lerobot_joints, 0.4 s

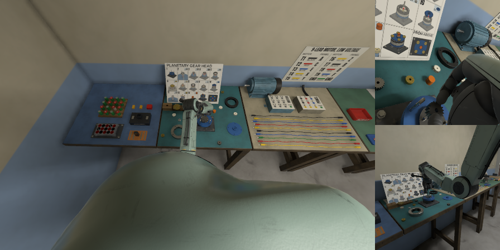R joints 24 14 95 -27 -81 43, 574 -304 988, 1 -4 -100, 35 -93 4, 9, tips 23 35 129, 24 74 131, 8 53 76, -13 51 67. Torso joints 808. Base. Camera 93 -22 1772, 48 -17 -86, -33 -94 0
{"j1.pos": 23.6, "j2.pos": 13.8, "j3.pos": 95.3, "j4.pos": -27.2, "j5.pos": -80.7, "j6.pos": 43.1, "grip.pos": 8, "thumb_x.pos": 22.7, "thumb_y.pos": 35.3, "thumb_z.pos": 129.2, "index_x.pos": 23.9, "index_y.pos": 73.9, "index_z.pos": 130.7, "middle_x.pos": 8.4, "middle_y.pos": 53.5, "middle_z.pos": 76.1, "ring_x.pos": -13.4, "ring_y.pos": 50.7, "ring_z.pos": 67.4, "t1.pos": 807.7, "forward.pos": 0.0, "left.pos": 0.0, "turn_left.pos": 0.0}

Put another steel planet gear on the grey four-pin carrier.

{"j1.pos": 23.8, "j2.pos": 14.0, "j3.pos": 94.4, "j4.pos": -26.8, "j5.pos": -80.5, "j6.pos": 43.3, "grip.pos": 0, "thumb_x.pos": 23.4, "thumb_y.pos": 45.3, "thumb_z.pos": 124.8, "index_x.pos": 25.7, "index_y.pos": 64.0, "index_z.pos": 125.7, "middle_x.pos": 8.4, "middle_y.pos": 53.5, "middle_z.pos": 76.0, "ring_x.pos": -13.4, "ring_y.pos": 50.8, "ring_z.pos": 67.3, "t1.pos": 807.7, "forward.pos": 0.0, "left.pos": 0.0, "turn_left.pos": 0.0}
